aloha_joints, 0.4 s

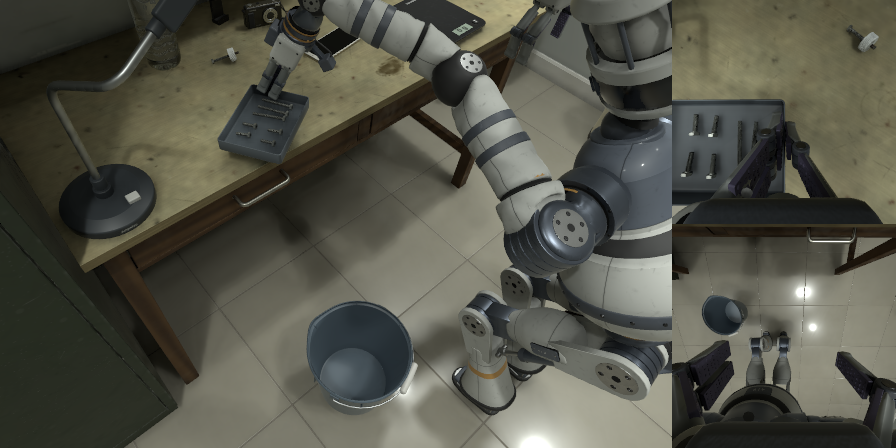R joints 162 27 102 97 130 112 -99, 336 -90 939, 0 0 -100, 0 -100 0, 120. L joints 144 -20 -88 50 78 -80 2, 653 311 842, 36 23 -90, 55 -83 1, 2. Torso joints 254. Camera -13 736 1443, 43 -41 -81, -65 -76 4
[2.505, -0.346, -1.538, 0.871, 1.363, -1.399, 0.041, 0.02, 2.830, 0.470, 1.782, 1.686, 2.268, 1.949, -1.719, 1.00, 0.254]

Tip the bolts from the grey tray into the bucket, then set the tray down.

[2.490, -0.337, -1.585, 0.940, 1.267, -1.425, 0.271, 0.00, 2.830, 0.470, 1.782, 1.687, 2.268, 1.949, -1.719, 1.00, 0.254]
